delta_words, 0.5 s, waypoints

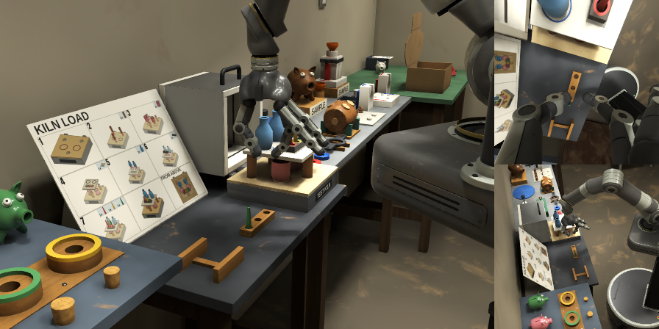R 41 362 1167, 2 100 0, 97 -2 -25, 21, tips 0 -23 176, 30 124 157, 0 21 179, -30 123 159. Base. Camera 534, 0 32 95, 100 0 0

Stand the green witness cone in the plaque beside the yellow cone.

R left 40 down 73 near 81 cw 13 open 1t500500500i500500500m500500500r500503498 B500500500
